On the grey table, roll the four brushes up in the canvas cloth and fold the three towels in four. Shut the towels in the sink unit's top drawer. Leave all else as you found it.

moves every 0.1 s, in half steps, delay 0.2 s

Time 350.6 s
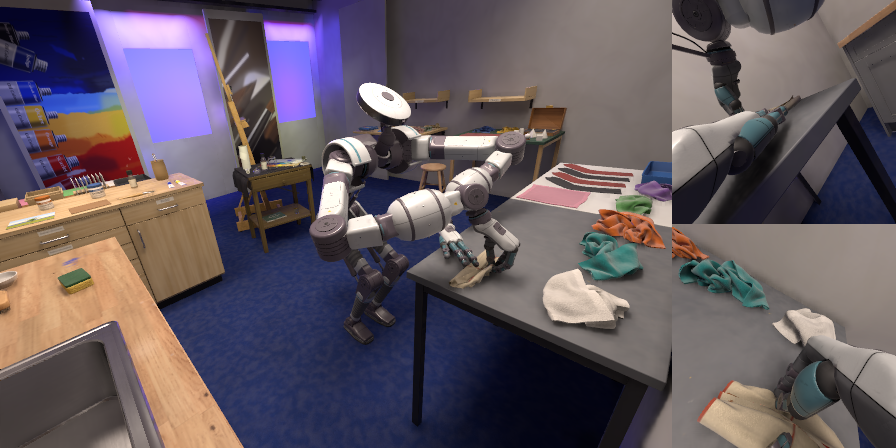C524 R622644460498598517568514428000t521548654i531561655m506561655e491607458 L602665493506590458487543589036t573372592i538323619m506309624e689579587

R502500498t502517494i499490496m500496497
Rt501506497i499503500m500505499
R504500496t500495499i499513501m500514500
Rt501490500i499517501m500514500
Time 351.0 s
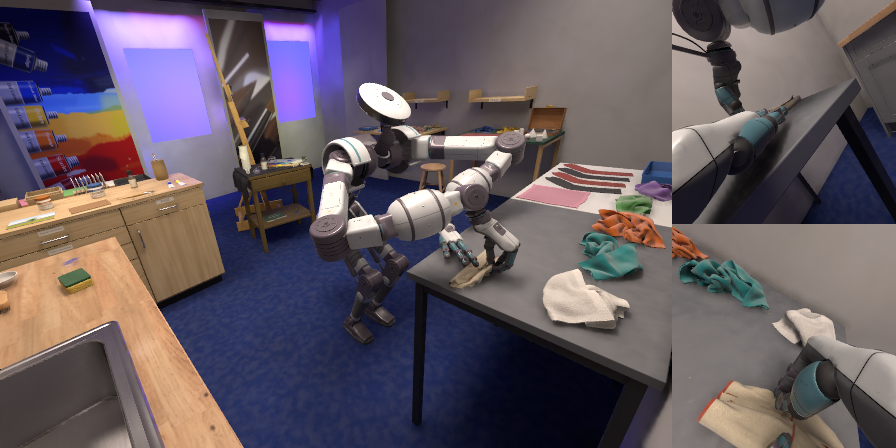C524 R622644459498598517568514428000t521548654i531561654m506561654e491607458 L601665493506590458487543589035t573372592i538323619m506309624e689579587

R502500496t501489501i500515499m500512501
Ri500508499
R502500496t500498500i500502500m500503500
hold
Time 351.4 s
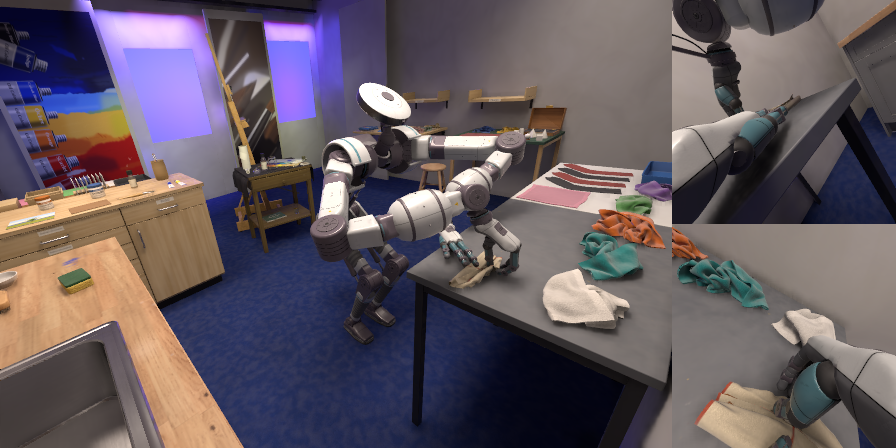C524 R623644459498598517568514428019t522538654i530578655m506578655e491608458 L601665493506590458487543589035t573372592i538323619m506309624e689579587

R502500498
hold
hold
hold
R500498500 L502500498
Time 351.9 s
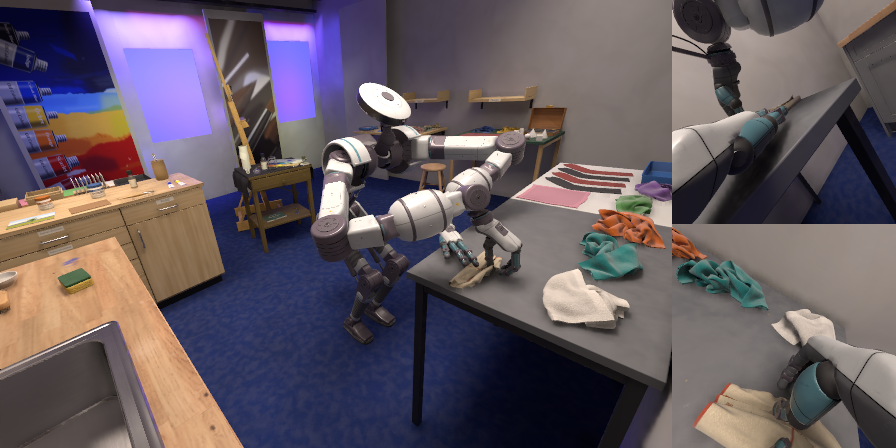C524 R623644458498598517568514428020t522538653i530578655m506578654e492608458 L601665493506590458487543589035t573372592i538323619m506309624e689579587

R500494500
R502488498 L504500496
R502482496 L504500494502498500500
R504478496 L505500492
R504476494 L505502490
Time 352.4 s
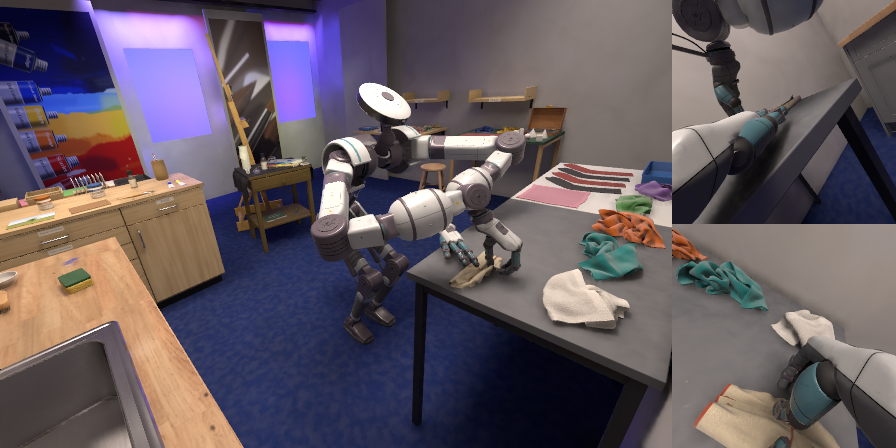C524 R623643458498598517568514428020t522538653i530578655m506578654e492607458 L602665492506590458487543589035t573372592i538323619m506309624e689579587

R507476492 L507502490
R509476489 L507502490500498500500
R511476487e510486497 L505500490
R511478485e510484497 L505500490
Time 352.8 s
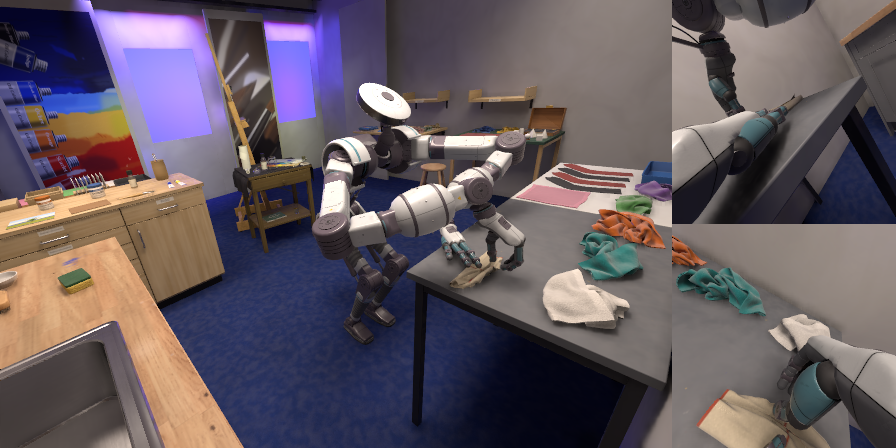C524 R624638457498598517568514428020t522538653i530578655m506578654e494605457 L603665490507590458486543589036t573372592i538323619m506309624e689579587

R511480485e510486497 L507500490502498502500
R511484483 L507502492
R513484481 L507500492500498500500
R515486481 L507500492e494496494
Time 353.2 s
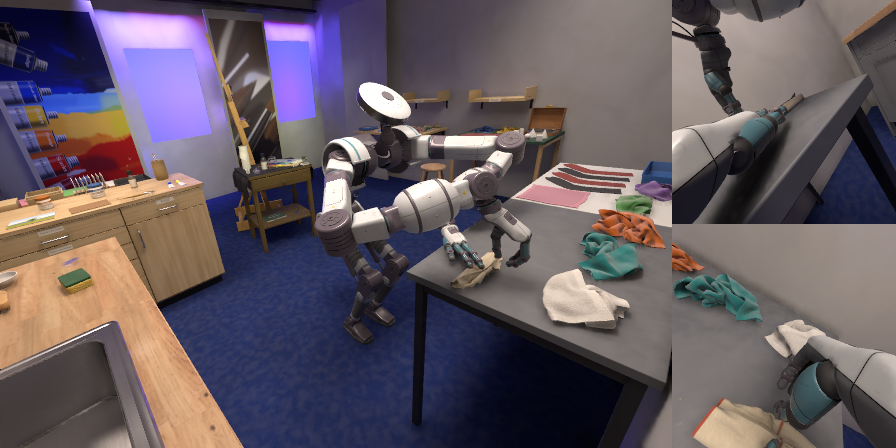C524 R627633454498598518568514429020t522538653i530578655m506578654e497602457 L604665488507591458484542589035t573372592i538323619m506310625e688579587

R513490481 L505500492e496490494
R509492483 L505500492e496494496
R507494488
R507496492 L502500496
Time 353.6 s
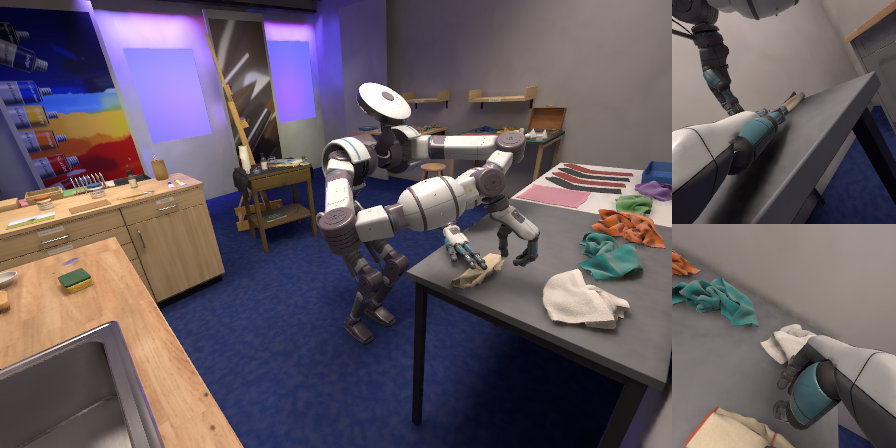C524 R629631450498598518568514429020t522538653i530578655m506578654e499601456 L605665487508590458484543589035t573372592i538323619m506310625e688578586

hold
L500500498500498500500
L500500500
hold
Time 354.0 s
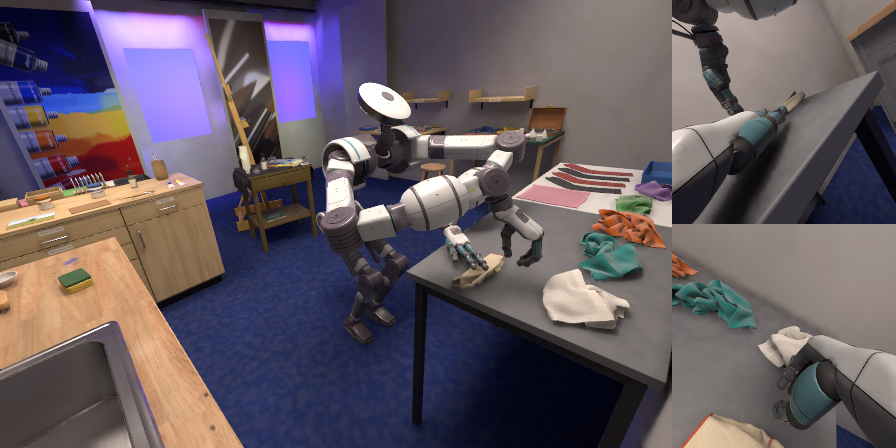C524 R631630449498598518569514429020t522538653i530578655m506578654e500601456 L606665486507590458484543589035t573372592i538323619m506310625e688577586

hold
R500498498
R500496496 L502502496
R500494494 L504500494
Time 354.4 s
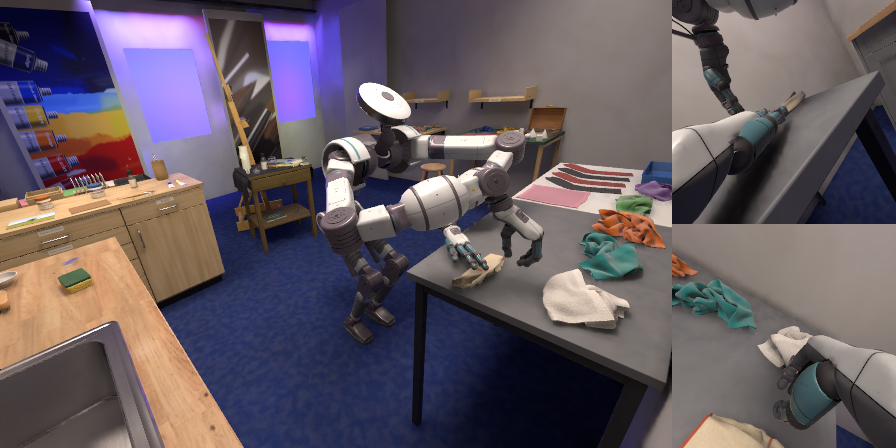C524 R630630449498598517568514428020t522538653i530578655m506578654e500601456 L606665486508590458483543589035t573372592i538323619m506310625e688578586

R499492492502500502500 L505500492
R499490490 L507500490502498500500
R499488488502500502500 L507500488
R499486486504500502500 L507500488500498500500
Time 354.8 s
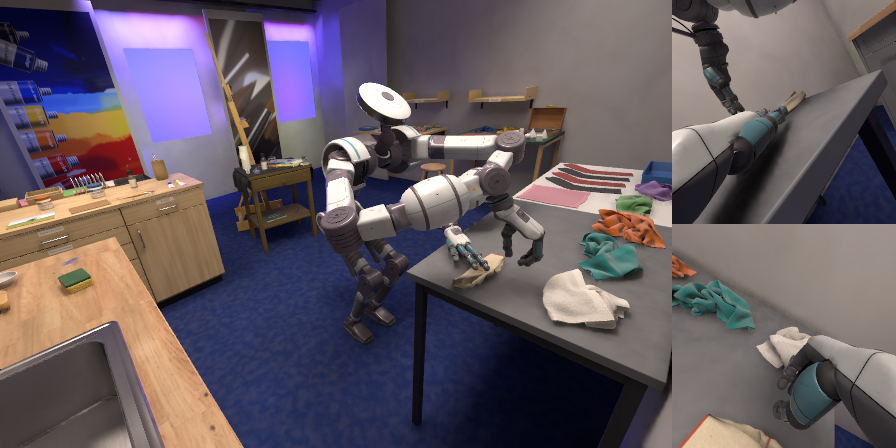C524 R630629447498598518568515429020t522538653i530578655m506578654e501600456 L607665485508590458483543589035t573372592i538323619m506310625e688578586

R499486486504500502500 L507500488
R499488486504500502500 L509500489500498500500e498494496
R499488488502500502500 L509500489500496500500e496496494
R499486486502500502500 L507500488e498498496
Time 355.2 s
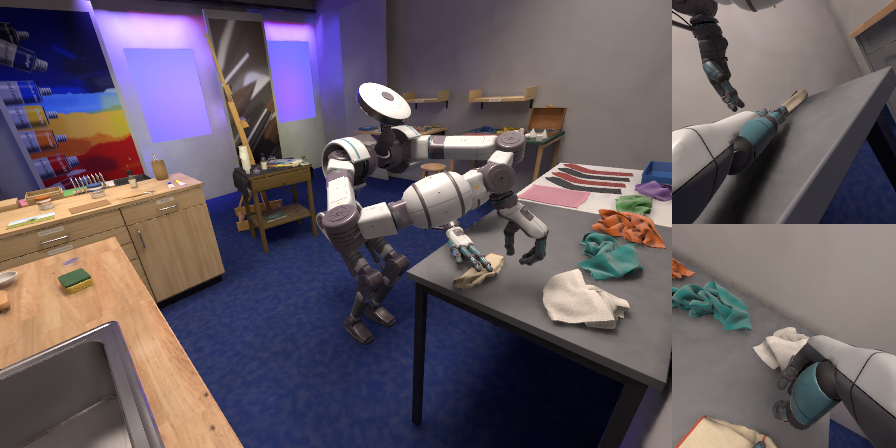C524 R630626445496598520568517429020t522538653i530578655m506578654e502599456 L608665483508591458482542589035t573372592i538323619m506310626e688578585

R499486486502500502500 L507500488e496500496
R499488488502500502500 L507498488500498500500e498496496
R499488488502500504500 L507498488e496500496
R499488486504498504500 L507500488500498500500e500498498
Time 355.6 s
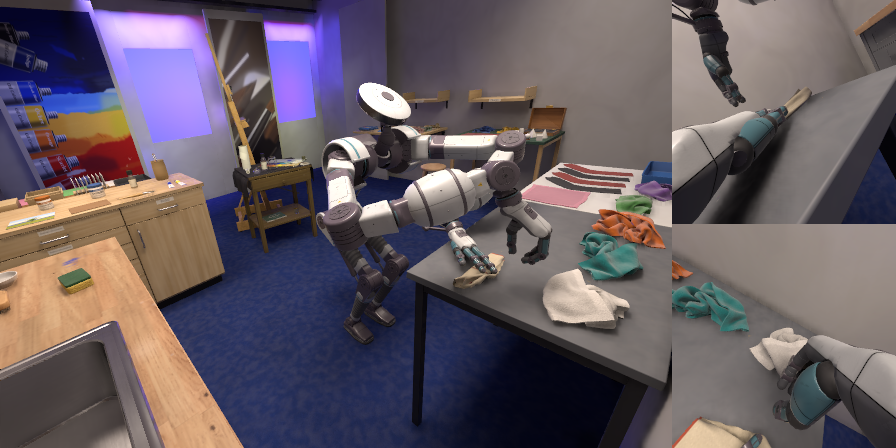C524 R630623442494597522568520429020t522538653i530578655m506578654e504597456 L610665480509591459481542588035t573372592i538323619m506310626e687577584

R499486486 L507500488
R499488486504500502500 L507500488500498500500
R499486488 L507498488
R499488488502500502500 L507498488500498500500
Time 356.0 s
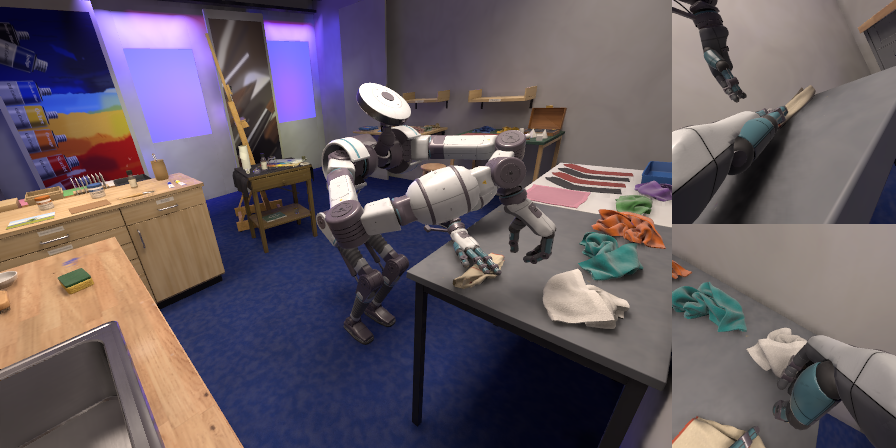C524 R629621440492597524568523430020t522538653i530578655m506578654e505596455 L611665478510591459479542588035t573372592i538323619m506310626e687577584

R497488488502500502500 L507500488
R499488488502500502500 L507500488500498500500
R499490488502500502500 L507500492
R501494492 L504500494e498496498
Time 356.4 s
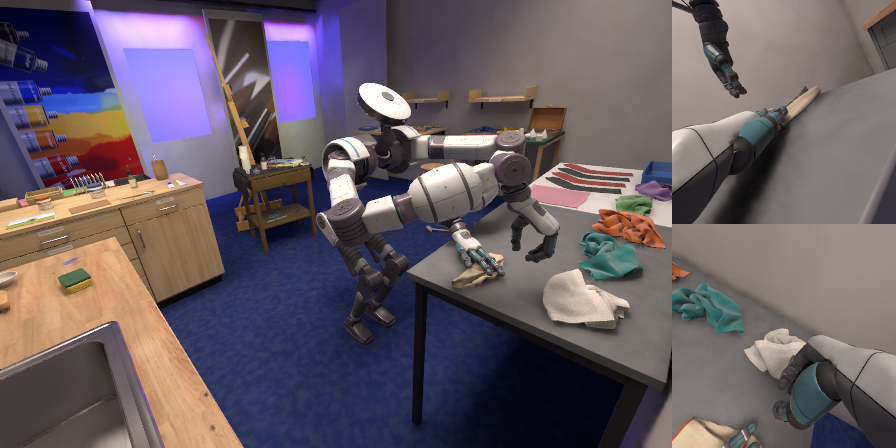C524 R629618437491596526568525431020t522538653i530578655m506578654e507594455 L613665476510591459478542588035t573372592i538323619m506310626e686577583

R500496496502500502500 L504500496e498494498
hold
hold
hold
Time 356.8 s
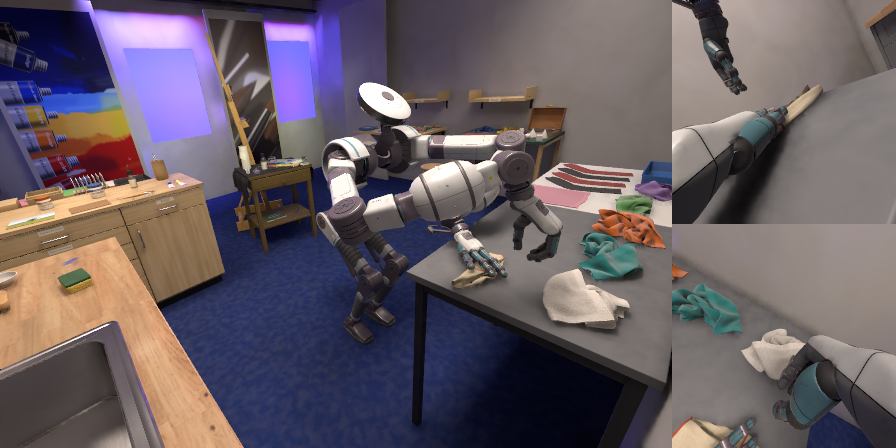C524 R629616435490596527567527431020t522538653i530578655m506578654e508593455 L614665474510591459478542588035t573372592i538323619m506310626e686576583

R500498500 L498492502500498500500
L492484503500496500500
L481480509500492500500
L471482516500490500500e486494477
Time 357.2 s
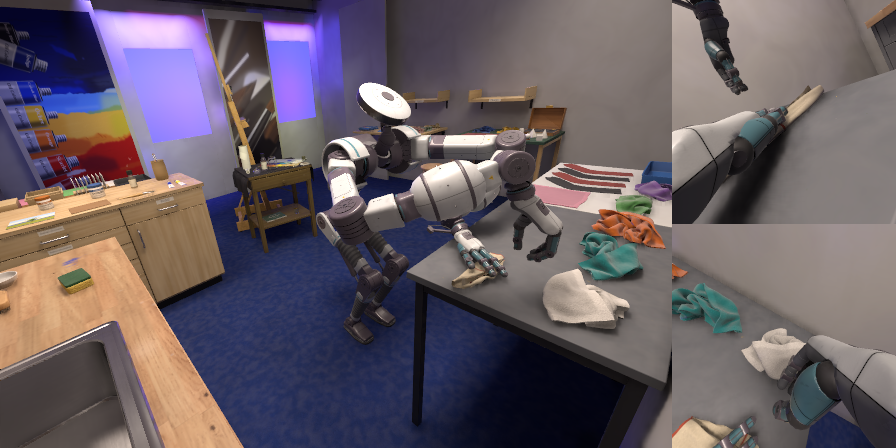C524 R629616435489596527567527431020t522538653i530578655m506578654e508593455 L614664474511591459477542588035t573372592i538323619m506311626e686576583

L460486525500486500500e478500466
L452492531500484500500e475510460
L445496534500484498500e473518456
L445500536500486498500e469518454
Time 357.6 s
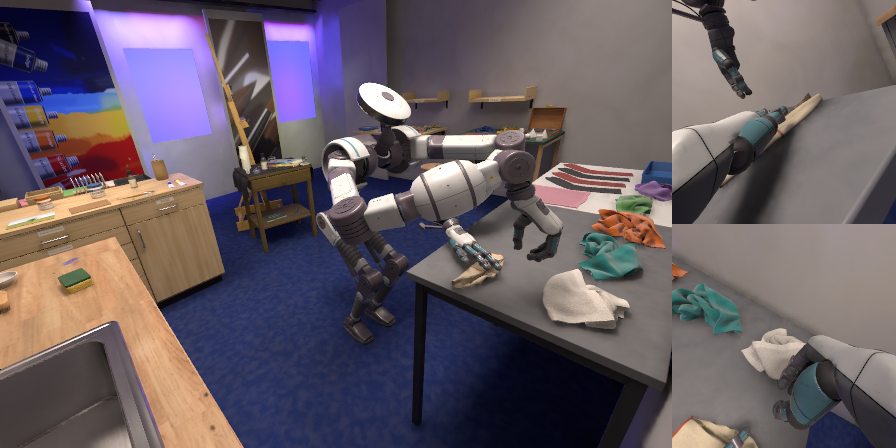C524 R629616435489596527567527431020t522538653i530578655m506578654e508593455 L607660478514591460469542585035t573372592i538323619m506311626e684575579

L445504534500486498500e465524451
L448508532502486498500e463526451
L456518525502488500500e465530457
L469524518500492500500
